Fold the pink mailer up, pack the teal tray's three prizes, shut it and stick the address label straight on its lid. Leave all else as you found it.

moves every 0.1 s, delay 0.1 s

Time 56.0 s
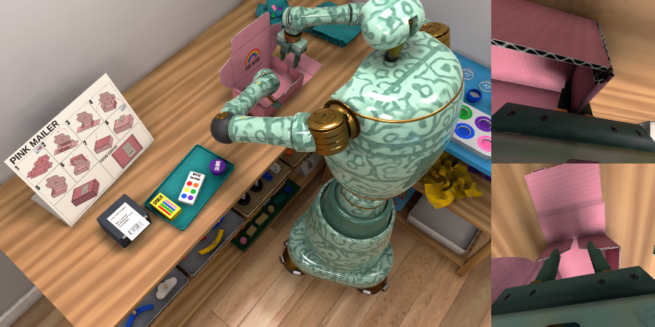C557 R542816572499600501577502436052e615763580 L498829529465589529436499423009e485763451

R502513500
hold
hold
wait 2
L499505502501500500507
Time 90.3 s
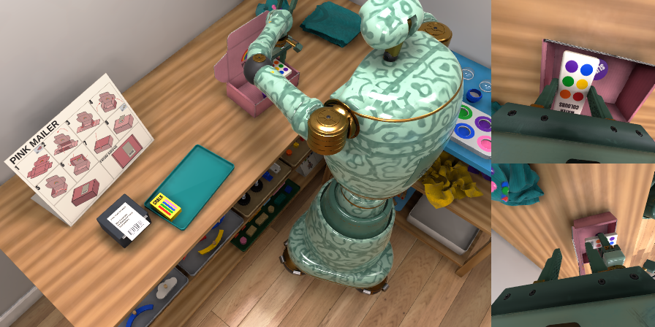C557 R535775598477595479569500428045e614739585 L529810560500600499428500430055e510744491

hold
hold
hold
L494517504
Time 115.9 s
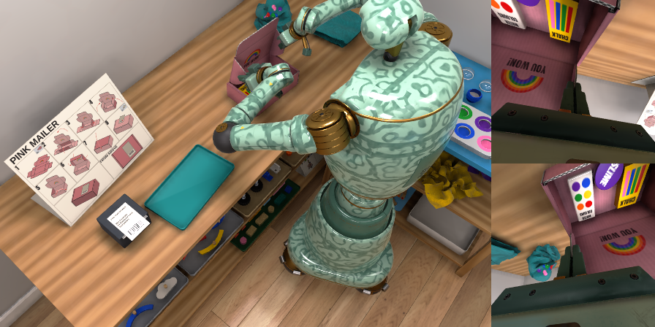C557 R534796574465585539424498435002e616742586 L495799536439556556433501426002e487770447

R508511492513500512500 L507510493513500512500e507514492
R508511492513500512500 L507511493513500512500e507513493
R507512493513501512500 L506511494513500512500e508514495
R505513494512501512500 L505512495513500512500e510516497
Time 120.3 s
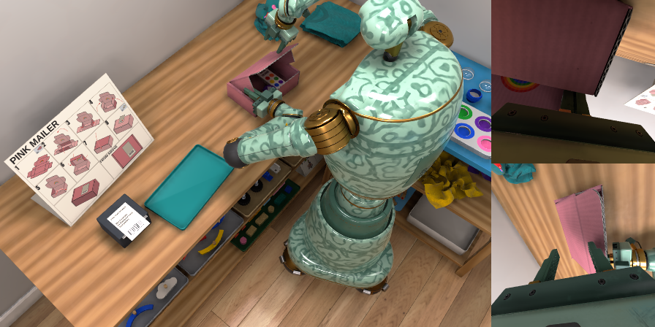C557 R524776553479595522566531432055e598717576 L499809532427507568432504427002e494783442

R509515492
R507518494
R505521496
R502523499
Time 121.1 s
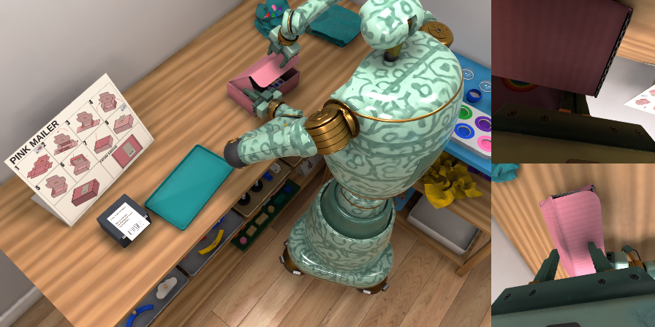C557 R526791550479595521567530432056e598725577 L499809532427507568432504427002e495783442

R494514508
R494512508
R495511507
R497507504
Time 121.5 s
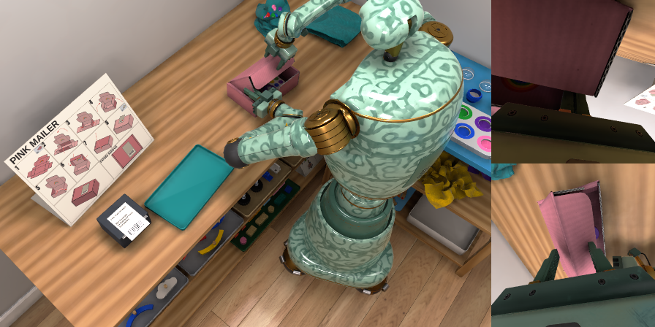C557 R524795552479595521567530432056e597729577 L499809532427507568432504427002e495783442

hold
hold
hold
R500500501501500501479
hold
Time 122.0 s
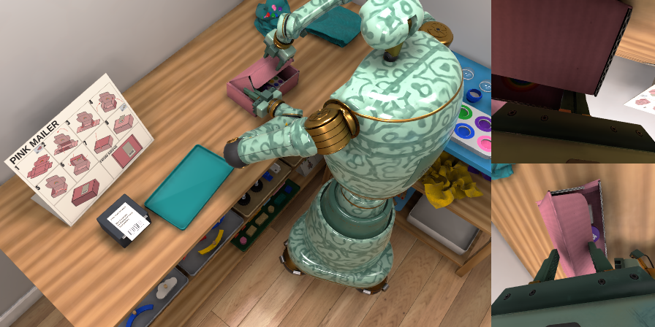C557 R523797553479595521567530432056e597731577 L499809532427507568432504427002e494783442

R500500500
hold
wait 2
L500499498499501501516
L500499497498503502500
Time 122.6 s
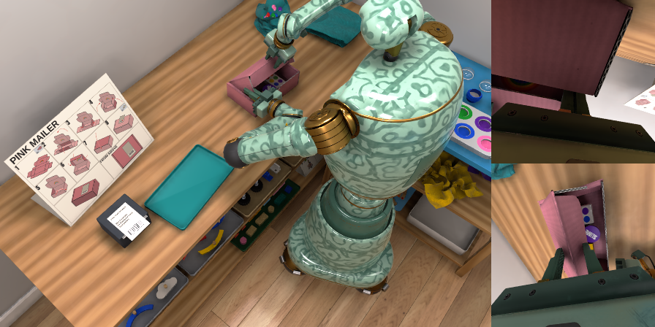C557 R523797553478595522567531432036e597731577 L499809532427507568432504427002e494783442

L506499491498504502500
L513498484499503502500
L520497479e502505488
L520496476501502500500
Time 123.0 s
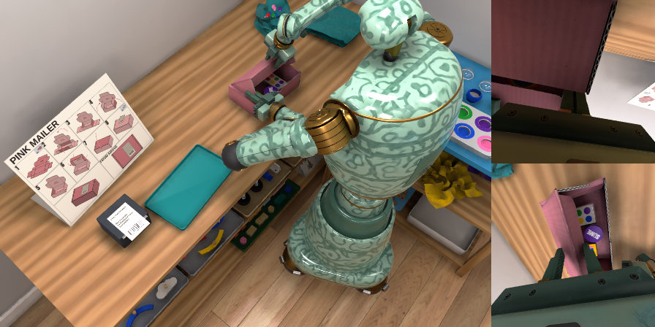C557 R523797553479595522567530432035e597731577 L502808528429507570429499429014e493783439

L500498471
R501501500501501500500 L481499469
R502505498504501504500 L482500479e488487479
R505510495508500508500 L493500492
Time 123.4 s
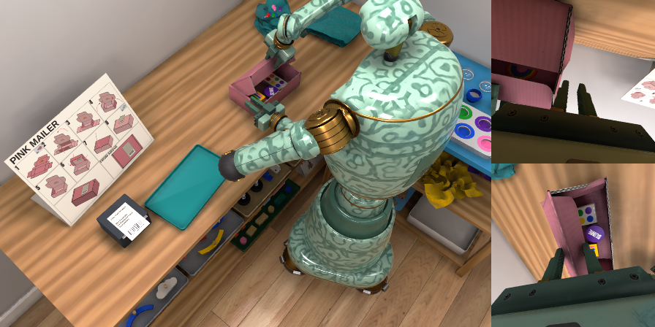C557 R523797553478595523566532432035e597731577 L500808516430507571428500430018e491781429

R507514494510500510500
R506516494511500511500
R505517495512500511500
R505517495511500511500
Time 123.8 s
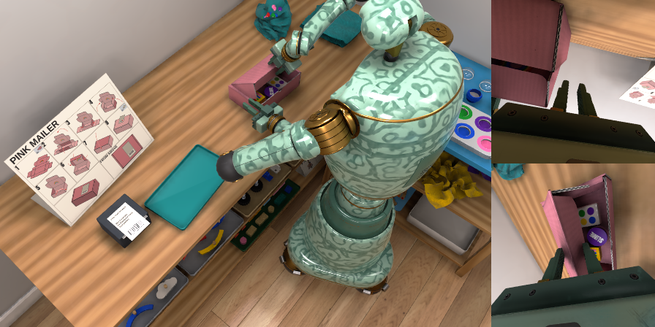C557 R526802551464585537560552439036e597733577 L500808515431507572428500430018e490779428

R504516496510500510500
R503514497508500509500
R502511498506500507500
R501508498504500505500
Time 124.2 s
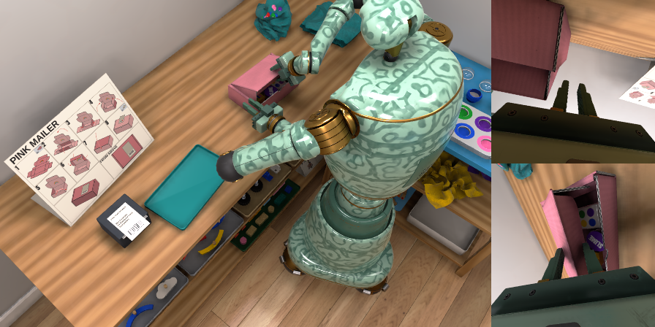C557 R527808549452572550551569449036e594740575 L500808515430507572428500430018e490780428

hold
hold
hold
R500501500500500500514 L490498481495501504500
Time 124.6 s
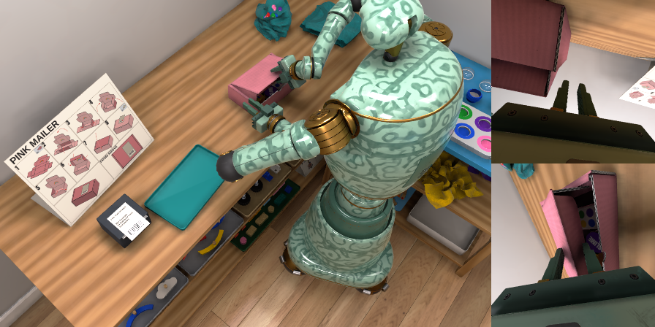C557 R527809549450570551549571450036e594741574 L500808515430507572428500430018e490780428

R501500499 L479497462489502508500e484472466
R504495495 L474497453486502509500e483463458
R508490491 L473497453486502509500e488462457
R511490489e497491499 L474497453487502509500e493462455
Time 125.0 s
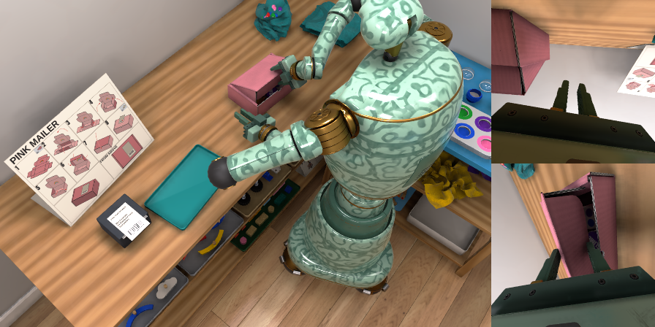C557 R528808548450570551549571450050e594741574 L491807500431511572427482434018e485770416

R511494489 L474497453487502509500
R509504490 L474498454487502509500
R507515492 L474498454487503509500e517469446
R507525493 L474499454487503509500e523471447
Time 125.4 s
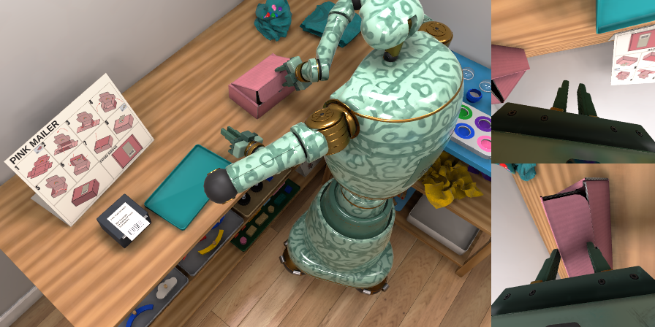C557 R532806544449569552548573451053e593739574 L480806480432516572429460442018e484754396

R508533493 L474499453486502510500
R499501501500500500500 L501501505501500499500
hold
R497502503497500498500
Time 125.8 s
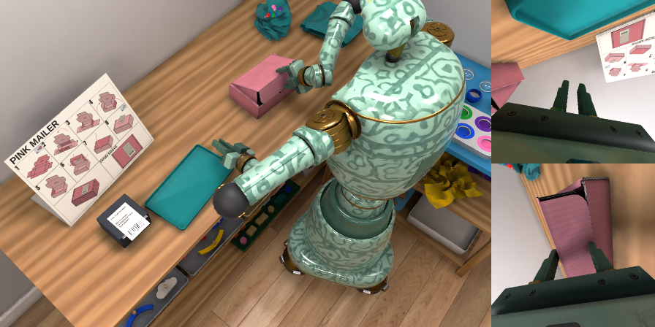C557 R532807544446564555544577454057e592742573 L477805473433518572430452447018e491746382

hold
R500503499498500498500 L501498499
hold
R501503499
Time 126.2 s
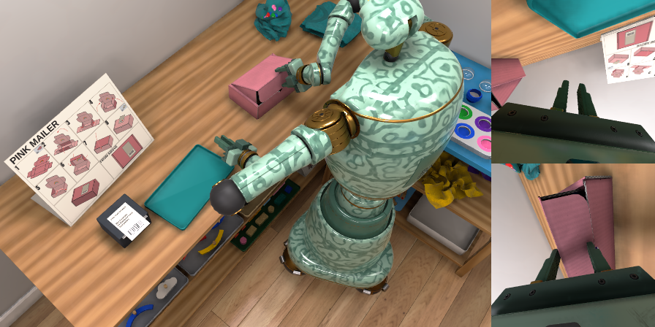C557 R532806544447565555545576454051e592741573 L477806473433518572430453446018e489748385

R501502500
R501501500
R501500500
R500498500499500499497
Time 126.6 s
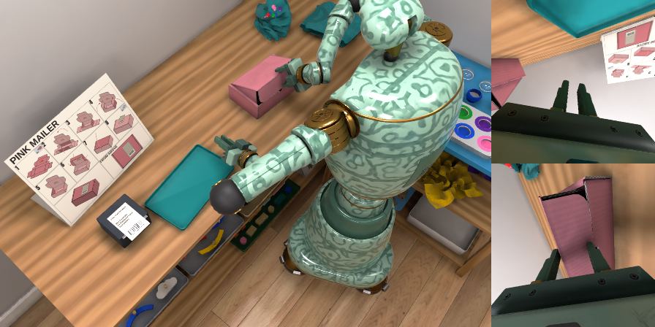C557 R532806544447566554546575453051e592741573 L477806473433518572430453446018e489748385

R498493501498499498500
R497492503498499498497
R495498506
R495507505500500500497
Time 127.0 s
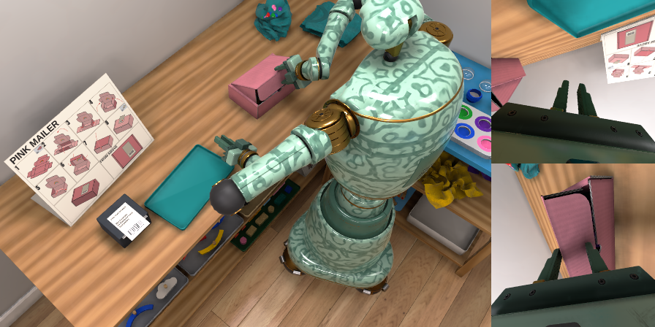C557 R531804545448568552548573452046e593738574 L477806473433518572430453446018e489748385

R498511502499500500500
R502511498498500498497
R505509495497500496500
R508505493495500494497
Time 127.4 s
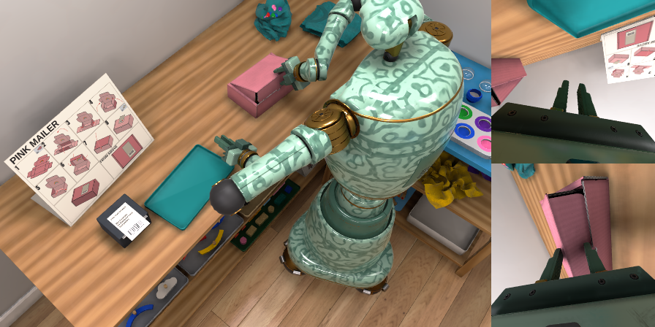C557 R530808545450570551550571451041e593741574 L477806473433518572430453446018e489748385

R511501489492500492500
R510498490492500493500
R505498494495500496500
L500500500
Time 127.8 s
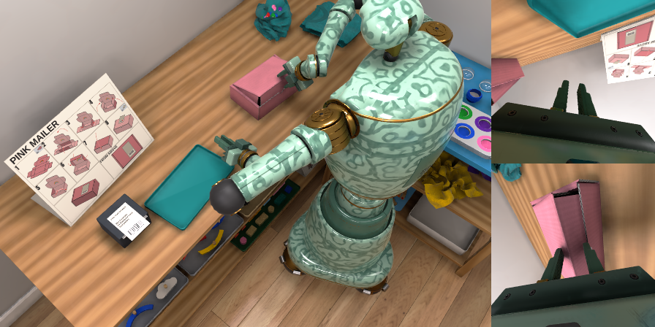C557 R534808542457579543556561444038e594739575 L477806473433518572430453446018e489748385

R500500500
R500500500500500500503
hold
hold
R500501501
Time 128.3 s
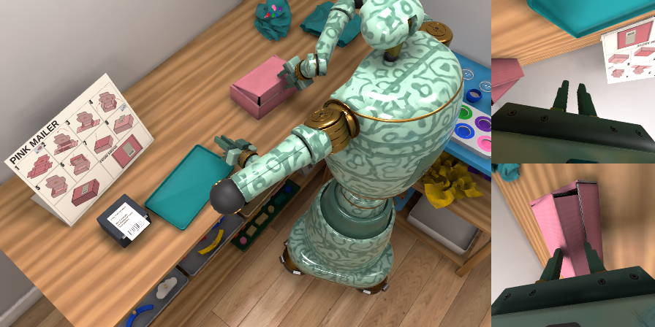C557 R534808541457580543556560444041e594739575 L477806473433518572430453446018e489748385

hold
hold
hold
R503507498500501500507 L490500481495501504500
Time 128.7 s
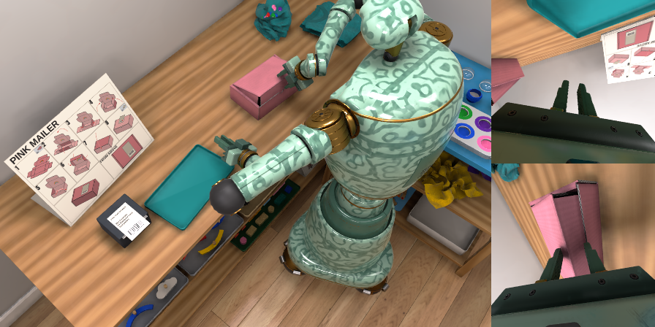C557 R534809542457580543556560444041e594739575 L477806473433518572430453446018e489748385

R505514495500502500500 L480499462490502507500
R505516495 L475499453487502509500
R504516496 L475499453487502509500
R503517498 L475500454487502509500
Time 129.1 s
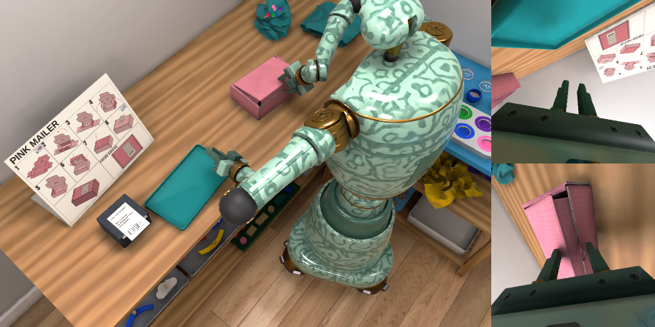C557 R535814540458579544555561443048e594742574 L468806458432521571434439456018e496741374

R502518499 L475500454487502509500
R501516499e498508497 L475499454487502509500
R501512499 L475499454487502509500
R501507499 L474499454487502509500
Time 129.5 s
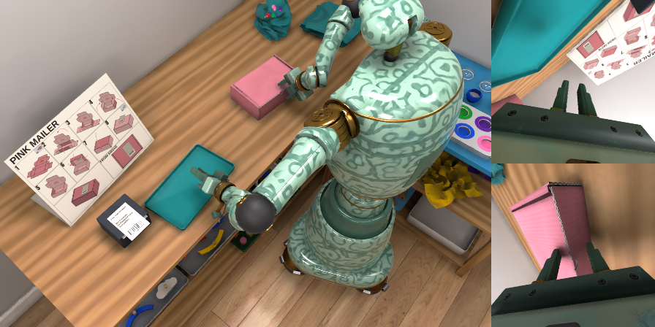C557 R536820540457579544555561443049e593747573 L458805439432526568442424471018e506731365

R501505500 L474500455487502509500
R501497500 L474500454487502508500
R502486501497500498500 L474499454487502508500
R504472505493500496500 L475498454488502509500
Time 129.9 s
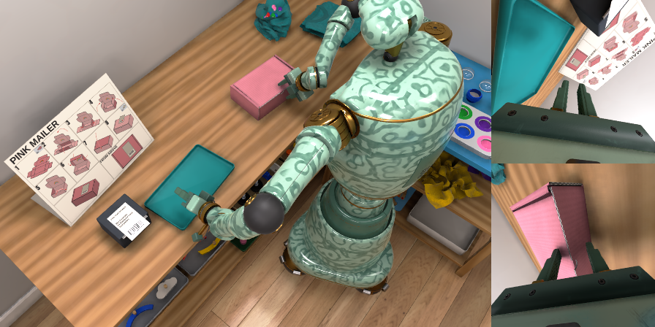C557 R536818540458580543555561443048e593745573 L445806416430531565453412491018e511724362

R505464509488499493500 L476498454488502509500
R500466516485498491500 L475499455487502509500
R493471524485498491500 L475499455487502509500
R487477529485499491500 L475499454487502509500
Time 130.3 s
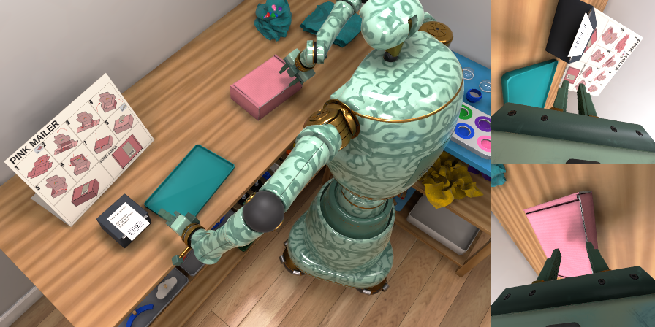C557 R536806545466589529561545435048e601736579 L436805399429533562464407508018e511724362

R484480530484499491500 L476499457488502508500
R482482530484498492500 L485500473493501505500
R481483531485498492500 L495500491
R481485531485498492500
